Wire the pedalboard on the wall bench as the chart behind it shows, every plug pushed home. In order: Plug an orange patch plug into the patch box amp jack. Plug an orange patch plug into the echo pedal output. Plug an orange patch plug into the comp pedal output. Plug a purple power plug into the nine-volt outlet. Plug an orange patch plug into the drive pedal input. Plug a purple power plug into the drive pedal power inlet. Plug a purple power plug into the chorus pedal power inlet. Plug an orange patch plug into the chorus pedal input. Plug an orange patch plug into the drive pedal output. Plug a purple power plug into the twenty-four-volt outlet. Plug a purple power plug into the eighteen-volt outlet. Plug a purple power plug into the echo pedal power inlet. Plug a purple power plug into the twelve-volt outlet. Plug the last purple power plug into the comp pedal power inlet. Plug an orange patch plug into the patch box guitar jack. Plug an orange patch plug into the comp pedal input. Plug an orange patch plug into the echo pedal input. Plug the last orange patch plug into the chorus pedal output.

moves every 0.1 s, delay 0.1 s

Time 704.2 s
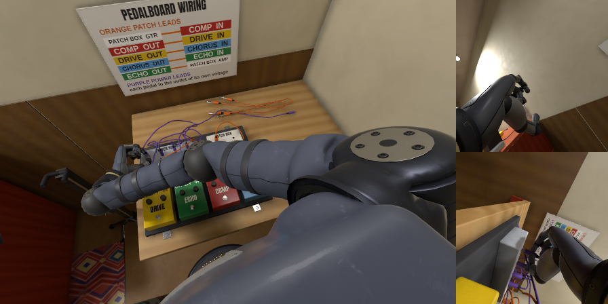C558 R431652335569535563433498574000t518536606i519556608m506545562r489543556l478542551e486603301 L373580280448550569530586460034t515487610i515420610m507457574r490460566l479461560e390590158 E464558

Rt502515491i503485489
R501502499t502516490i502482487
Rt503518489i504481486
Rt503519488i504481485
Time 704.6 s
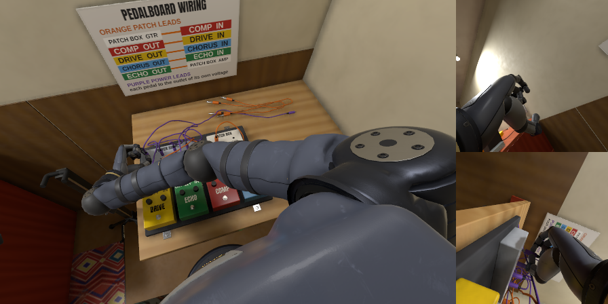C558 R431653336569536563433498574000t517537606i518556608m506545562r489543556l478542551e486604301 L373580280448550569530586460034t515487610i515420610m507457574r490460566l479461560e390590158 E464558

hold
Ri505480485
R501503500
R502505499
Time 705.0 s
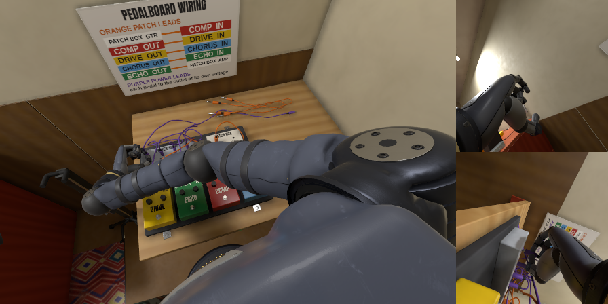C558 R431653336569536563433498574000t517537606i519556608m506545562r489543556l478542551e486604301 L373580280448550569530586460034t515487610i515420610m507457574r490460566l479461560e390590158 E464558

R502506498
R502508498
R502509498
R502510498
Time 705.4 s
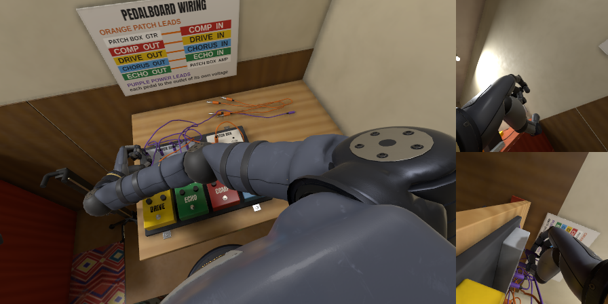C558 R431654336569535563433497574000t516537606i518556609m506545562r489543556l478542551e486604300 L373580280448550569530587460034t515487610i515420610m507457574r490460566l479461560e390590158 E464558

hold
R502506498499500499500
hold
hold
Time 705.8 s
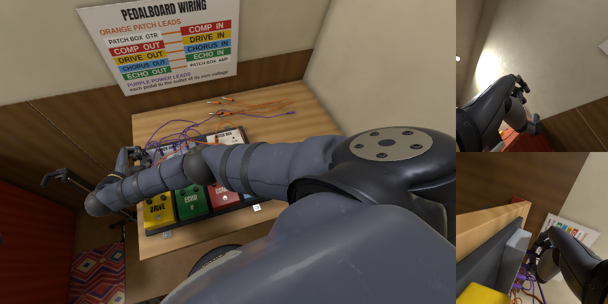C558 R431655336569535563433497575000t516537606i518556609m506545562r489543556l478542551e486604299 L373580280448550569530587460034t515487610i515420610m507457574r490460566l479461560e390590158 E464558

hold
Re499497502
Re496493505
Re495491504
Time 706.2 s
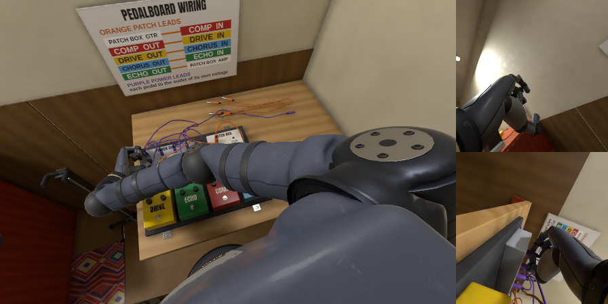C558 R431655336569535563433497574000t516537606i518556609m506545562r489543556l478542551e485604300 L373580280448550569530587460034t515487610i515420610m507457574r490460566l479461560e390590158 E464558

Rt505517490i505481486e494491503
R503501498t502509496i502490494
R503494498t500499500i500499500
R502492498t500498500i500501500
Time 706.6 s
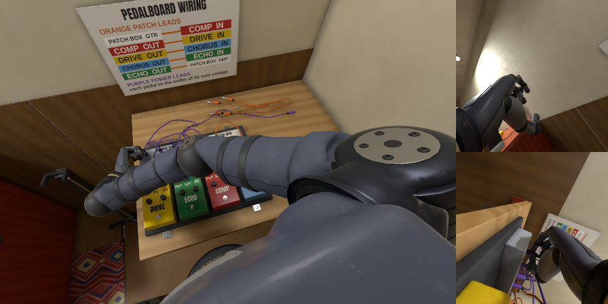C558 R431655335569536563433498574000t517538606i518557609m506545562r489543556l478542551e484599302 L373580280448550569530586460034t515487610i515420610m507457574r490460566l479461560e391590158 E464558

R501493499t499496500i500502500
Rt499496500i500503499
Rt499492500i499509499m500499503r500498502l500499502
R497499497t499485502i498519498m500498507r500499504l500499503
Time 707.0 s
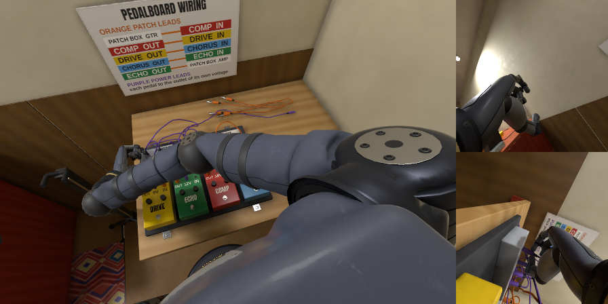C558 R431652335569535563433498575005t516533606i518560609m506545563r489543556l478542551e484599304 L373580280448550569530587460034t515487610i515420610m507457574r490460566l479461560e390590158 E464558

R490497492t499482504i497522501m500498507r501497505l501498506
R486491488498500502500t500488503i498514502m500499507r500499506l501499504
R486483486495500506500t500492501i499505502m500500505r500500504
R489477490492500509500i500499501r500500504l500500502
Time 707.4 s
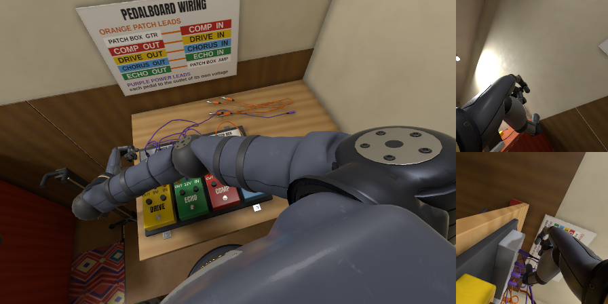C558 R427650331569538562434499575031t515516610i515582610m506543571r490540562l478540556e482598301 L373580280448550569530586460034t515487610i515420610m507457574r490460566l479461560e391590158 E464558

R494475495490500511500m500501502r500500502
R497475499489500512500r500500502l500500502
R498476499489501512500m500500501
R499477499489501512500r500500501
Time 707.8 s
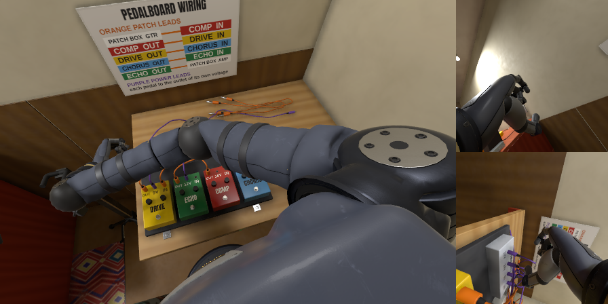C558 R424640328560558554434499575034t515513609i515580610m506544574r490540565l478540558e484593309 L373580280448550569530587460034t515487610i515420610m507457574r490460566l479461560e390590158 E464558

R499478500489501512500l501499501e513490522
R500479501489500512500e512485523
R500479500489500512500e513487521
R500479500489501513500
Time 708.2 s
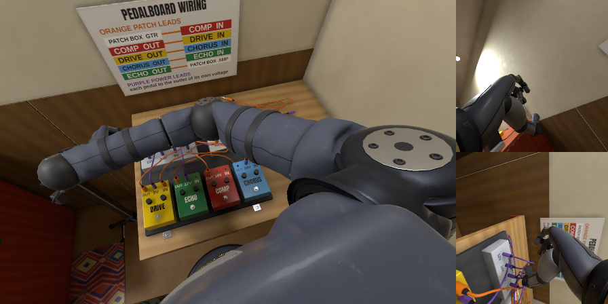C558 R423631328548577543434499575034t515513609i515580610m506543574r490540566l479539559e490589319 L373580280448550569530587460034t515487610i515420610m507457574r490460566l479461560e390590158 E464558

R500480500489501513500
R500482500491500510500
R500487500493500507500
R500492500495500505500
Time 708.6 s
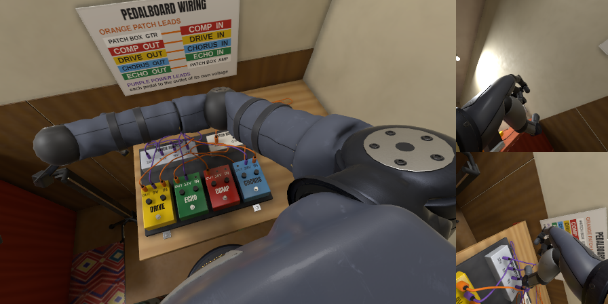C558 R422622327533590529434500576034t515513609i515580610m506543574r490540566l479539559e496587326 L373580280448550569530587460034t515487610i515420610m507457574r490460566l479461560e390590158 E464558

hold
hold
R500500500
B500500504
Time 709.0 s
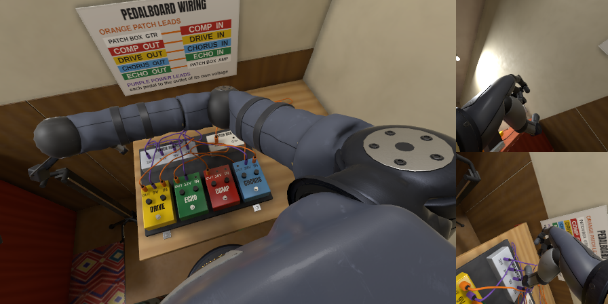C558 R423622327531591527435500576034t515513609i515580610m506543574r490540566l479539559e497587327 L373580280448550569530586460034t515487610i515420610m507457574r490460566l479461560e390590158 E464558

B500500514
B500500529
R499500499 L499500498 B500500543
R498500498 B500500555
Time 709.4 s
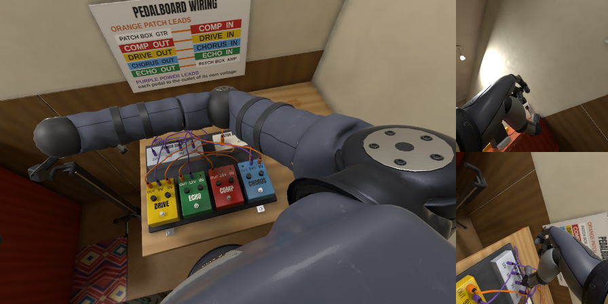C558 R422622327531591527435500576034t515513609i515580610m506543574r490540566l479539559e499587326 L373580280448550569530586460034t515487610i515420610m507457574r490460566l479461560e389590159 E464558

B500500564
L500500499 B500500570
B500500572
R500499499 L501499499 B500500572
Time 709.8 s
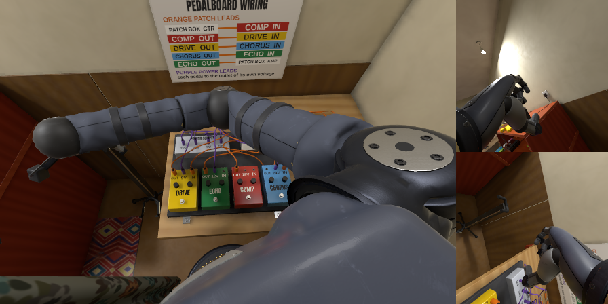C558 R422622327531591527435500576034t515513609i515580610m506543574r490540566l479539559e500587327 L372580280448550569530586460034t515487610i515420610m507457574r490460566l479461560e389590161 E464558

B500500569
B500500564
R501500501 B500500555
L501500501 B500500544
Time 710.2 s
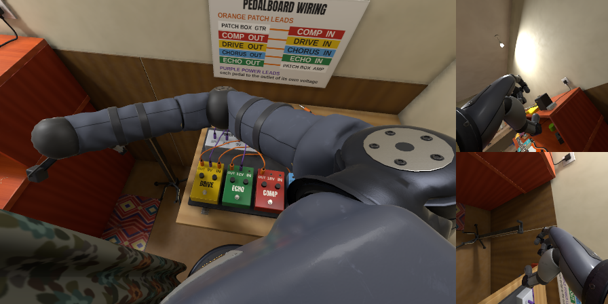C558 R422622327531591527435500576034t515513609i515580610m506543574r490540566l479539559e497587327 L373580280448550569530586460034t515487610i515420610m507457574r490460566l479461560e391589157 E464558

L501500502 B500500531
R502500501 B500500516
R502501502 L501500502
R502501502
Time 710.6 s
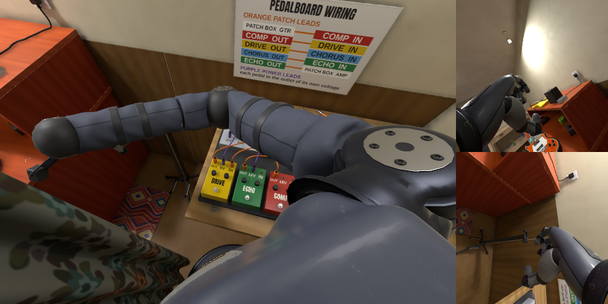C558 R422622327531591527435500576034t515513609i515580610m506543574r490540566l479539559e497587327 L373580280448550569530587460034t515487610i515420610m507457574r490460566l479461560e390590158 E464558

hold
hold
hold
E498499
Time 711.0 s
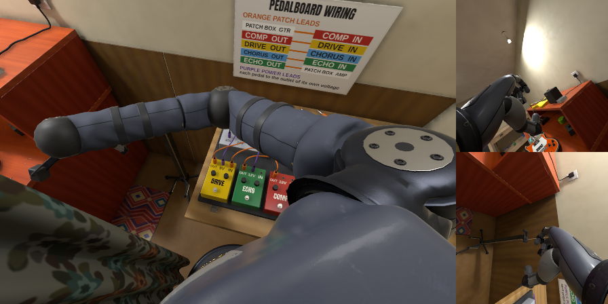C558 R423622327531591527435500576034t515513609i515580610m506543574r490540566l479539559e497588327 L373580280448550569530586460034t515487610i515420610m507457574r490460566l479461560e390590158 E464558

E481496
E452490
E421484
E403480
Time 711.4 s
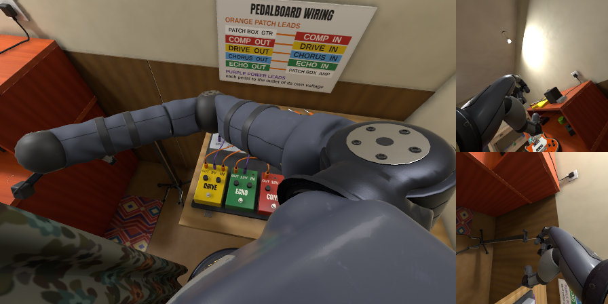C556 R407623313526591532423500564034t515513609i515580610m506543574r490540566l479539559e481588324 L366581258438550560536586465034t515487610i515420610m507457574r490460566l479461560e403591140 E455556

E405481
E429486
hold
hold
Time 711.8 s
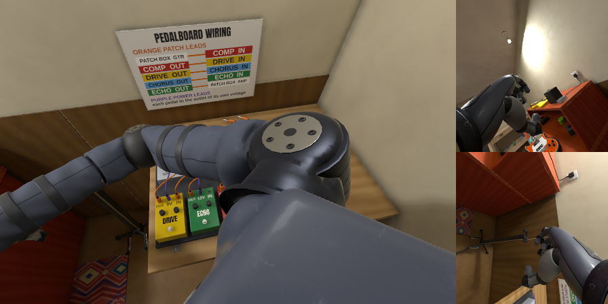C553 R385624278515591539407500536034t515513609i515580610m506543574r490540566l479539559e452590313 L363582213422550537545587479034t515487610i515420610m507457574r490460566l479461560e436592113 E436552

hold
hold
hold
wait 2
R512500508498496500500t501509497i501492497
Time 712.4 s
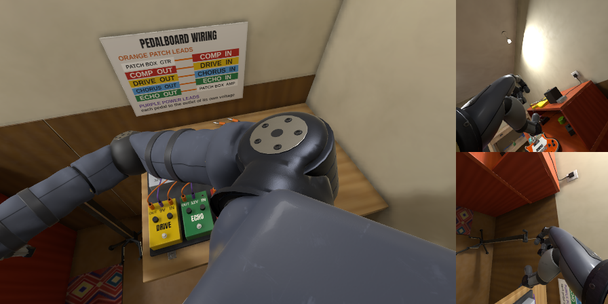C552 R384624274514591539406500533034t515513609i515580610m506543574r490540566l479539559e449590311 L364582208421550534546586480034t515487610i515420610m507457574r490460566l479461560e440592111 E434552

R524500517496492500500t502513497i502488497
R536500526495489501500
R543501531493486501500t501509499
R545501533493485500500i500495500e552502554
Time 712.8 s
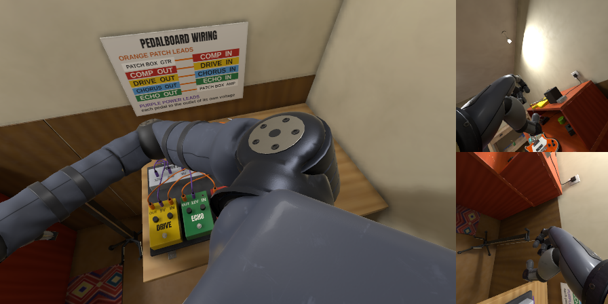C552 R397625284507594534401501517015t517526606i517569607m506543574r490540566l479539559e463594329 L364582208421550534546587480034t515487610i515420610m507457574r490460566l479461560e440592111 E434552

R545501532493485500500t499497500i500496499m500500499e557496551
R545501531493485500500t500496500i500497500m500501500e564492548
R545501532493485500500t501500500m500500501
R545501532492485499500t501503500m500500501
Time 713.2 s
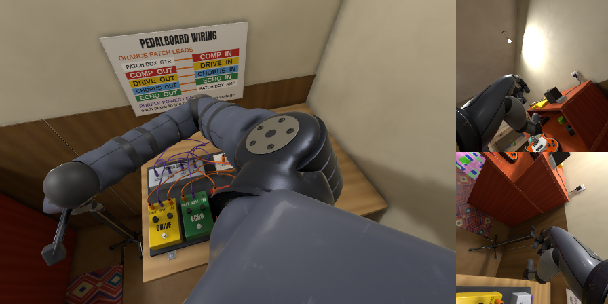C552 R417625298499597525400501494015t517525606i517565607m506544574r490540566l479539559e490590351 L364583208421550534546586480034t515487610i515420610m507457574r490460566l479461560e440592111 E434552

R545501532492485499500t500502500i500498500
R545501532493485498500t500508497i501491496m500500497r500500498l500500498
R544501531493485498500t500501500i500500501m500500499r500500501l500500501
R544501530493485497500i500502501r500500501l500500501
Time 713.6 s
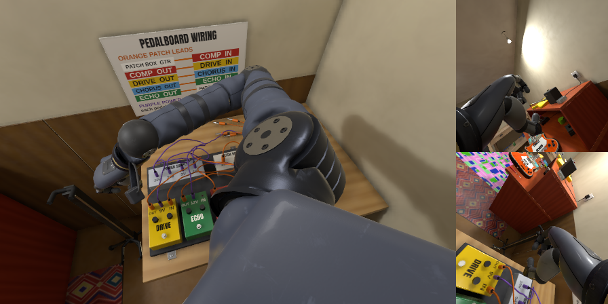C552 R434626309497599515404501474006t517531605i518561606m506543573r490540565l479539558e516580360 L364582208421550534546587480034t515487610i515420610m507457574r490460566l479461560e440592111 E434552

R544500531493485497500i499505502m500500502r500500501
R544501532493485496500
R543501533493486496500
R543501533493486497500
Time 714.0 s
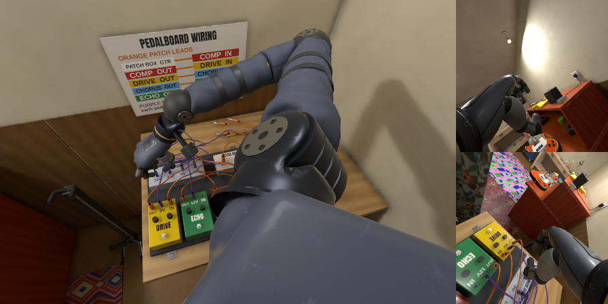C552 R456626324500600504413502450011t518529606i517565608m506543574r490540566l479539560e548555358 L364582208421550534546587480034t515487610i515420610m507457574r490460566l479461560e440592111 E434552

R543501532493485497500
R543501532493485496500e522482487
R543501532494485495500
R543501531494485495500
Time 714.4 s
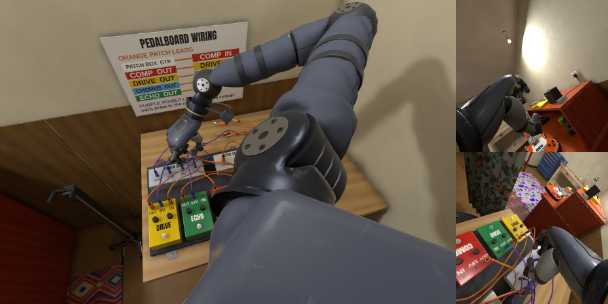C552 R473626336504600497425501434011t518529606i517565608m506543574r490540566l479539560e557546353 L364582208421550534546587480034t515487610i515420610m507457574r490460566l479461560e440592111 E434552

R543501531495485495500
R543501531496485494500
R544502531496485493500
R544502531496485493500
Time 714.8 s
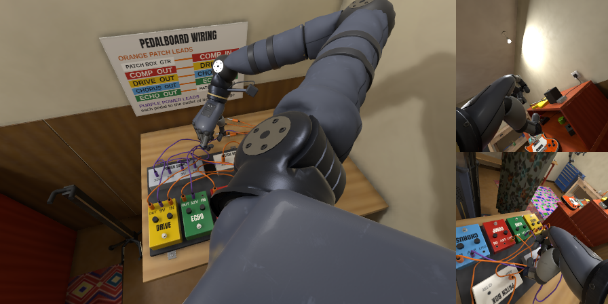C552 R492626349513599492441501419011t518529606i517565608m506543575r490540566l479539560e561543350 L364582208421550534546587480034t515487610i515420610m507457574r490460566l479461560e440592111 E434552

R544502531496484493500
R544502530496484492500
R544502530497485492500
R543502530497485492500
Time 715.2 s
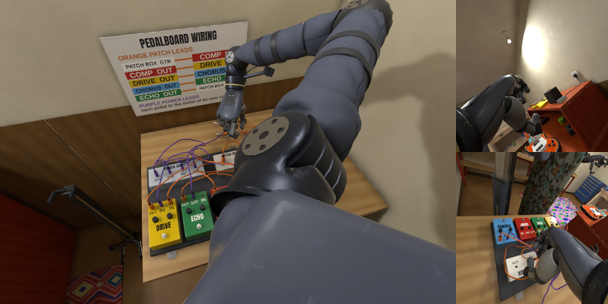C552 R513626364525596491463501407011t518529606i517565608m506543575r490540566l479539560e560543351 L364582208421550534546587480034t515487610i515420610m507457574r490460566l479461560e440592111 E434552

R544502530498485492500
R544502531498485492500
R544502530499485492500
R543502530500485492500
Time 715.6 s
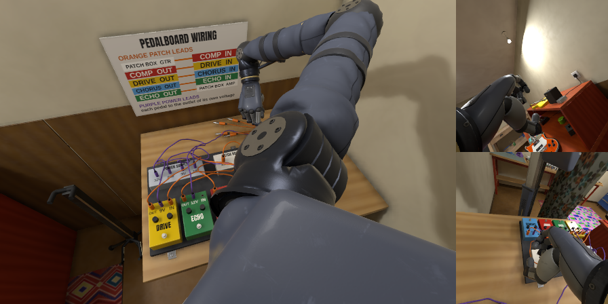C552 R530627376535594494482501402011t518529606i517565608m506543575r490540566l479539560e558545352 L364582208421550534546587480034t515487610i515420610m507457574r490460566l479461560e440592111 E434552

R544502530500485491500
R544502530500485491500
R544502530500485492500
R543502530500485492500
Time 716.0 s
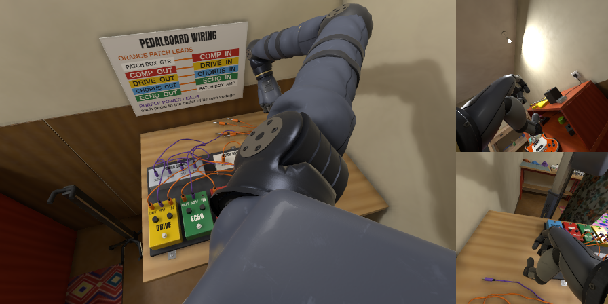C552 R550627389545589503504502400011t518529606i517565608m506543575r490540566l479539560e556547354 L364582208421550534546586480034t515487610i515420610m507457574r490460566l479461560e440592111 E434552

R542502528500485492500
R535501523500488493500
R525501516501491495500
R513501509501495497500
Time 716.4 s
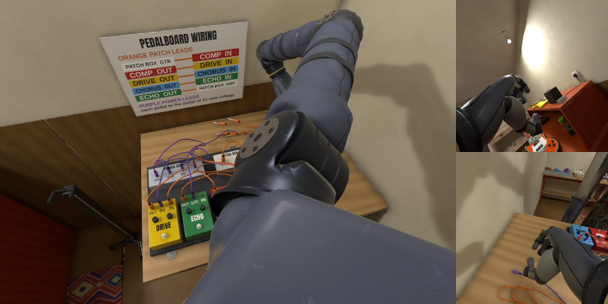C552 R567627401551585513524500403011t518529606i517565608m506543575r490540566l479539560e553550355 L364582208421550534546586480034t515487610i515420610m507457574r490460566l479461560e440592111 E434552

hold
hold
R500500500500500499500
R500500500
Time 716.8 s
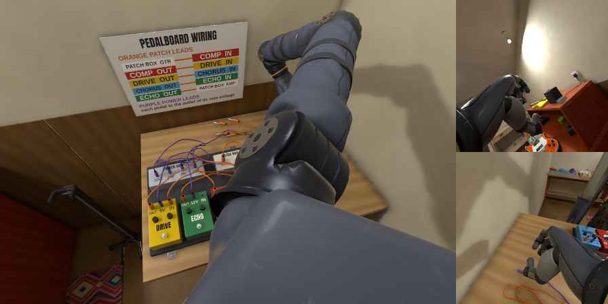C552 R568627402552584514526500403011t518529606i517565608m506543575r490540566l479539560e553550356 L364582208421550534546586480034t515487610i515420610m507457574r490460566l479461560e440592111 E434552

hold
R500504500e501504500 L500503500e500504500
R500510500e501511500 L500510500e500510500
R499516500e501517500 L500517500e500516500
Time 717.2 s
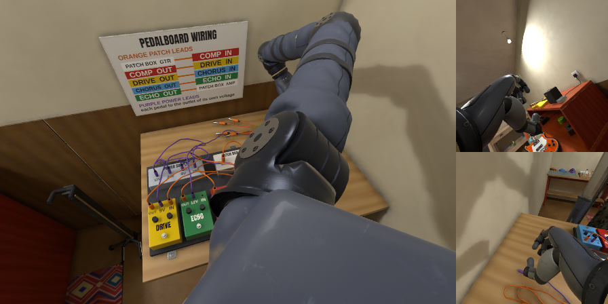C552 R568627403552584514526500403011t518529606i517565608m506543575r490540566l479539560e553551356 L364583208421550534546587480034t515487610i515420610m507457574r490460566l479461560e440592111 E434552

R500521500e500520500 L500522500e501520500
R500525500e498522501 L500525500e502523500
R500525500e499522501 L500524500e502523500
R500522500e500521500 L500521499e501521500
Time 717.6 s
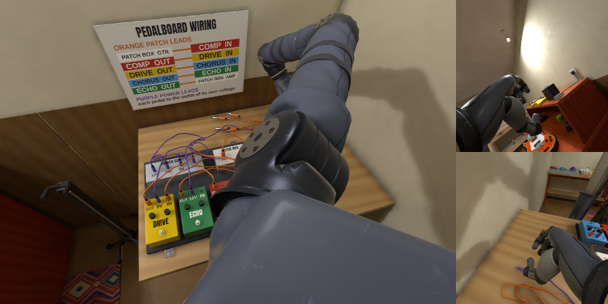C552 R568629402553584514526500403011t518529606i517565608m506543575r490540566l479539560e552552356 L364584208421550534546586480034t515487610i515420610m507457574r490460566l479461560e441593111 E434552

R500519500e501520500 L500520499e500520500
R500519500e501520500 L500520500e499520500
R500519500e500519500 L500519500e499520500
R500521500e500520500 L499520500e500521500
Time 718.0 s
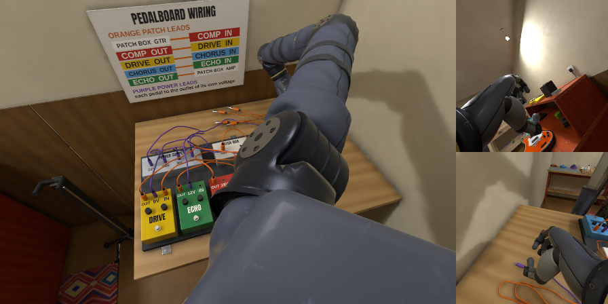C552 R568629403553584514526500403011t518529606i517565608m506543575r490540566l479539560e552550356 L364584208421550534546586480034t515487610i515420610m507457574r490460566l479461560e441592111 E434552

R500520500e501520500 L500520500e500520500
R500519500e501519500 L500519500e500519500
R500517500e501518500 L500518500e499518500
R500518500e500518500 L500519500e499519500
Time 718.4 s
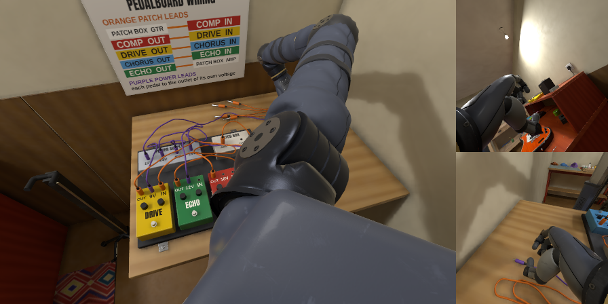C552 R568629402553584514526500403011t518529606i517565608m506543575r490540566l479539560e552551356 L364584208421550534546587480034t515487610i515420610m507457574r490460566l479461560e441592111 E434552

R500516500e502518499 L500517500e498518499
R500511500e503514498 L500511499e497513499
hold
hold
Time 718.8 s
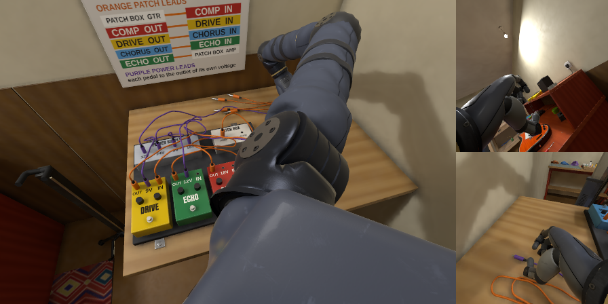C552 R568627403553584514526500403011t518529606i517565608m506543575r490540566l479539560e553550355 L364582208421550534546586480034t515487610i515420610m507457574r490460566l479461560e440591111 E434552

hold
hold
hold
R512514502500503500500
R522527504500505500500 L500500500
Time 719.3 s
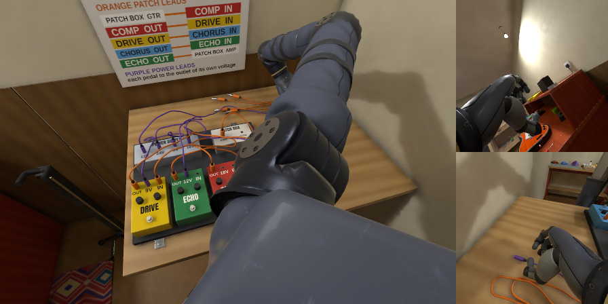C552 R568627403553584514526500403011t518529606i517565608m506543575r490540566l479539560e553550355 L364582208421550534546587480034t515487610i515420610m507457574r490460566l479461560e440592111 E434552

R519528504500504500500
R511522503
R506515501
R504509499
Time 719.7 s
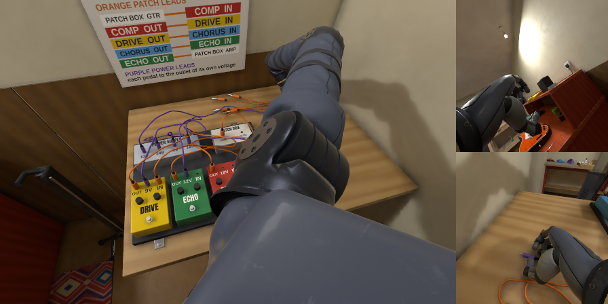C552 R576638404553584511520500402011t518529606i517565608m506543575r490540566l479539560e548560358 L364582208421550534546586480034t515487610i515420610m507457574r490460566l479461560e440592111 E434552

R502506500
R500505500
hold
hold
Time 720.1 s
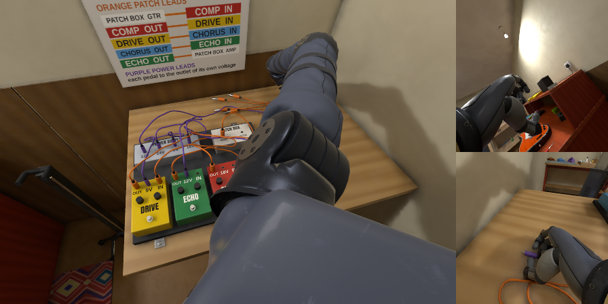C552 R577640404554584511520500402011t518529606i518565607m506543575r490540566l479539560e547561358 L364582208421550534546587480034t515487610i515420610m507457574r490460566l479461560e440592111 E434552

hold
Rt499505500i500496500
hold
Ri500496500
Ri500496500
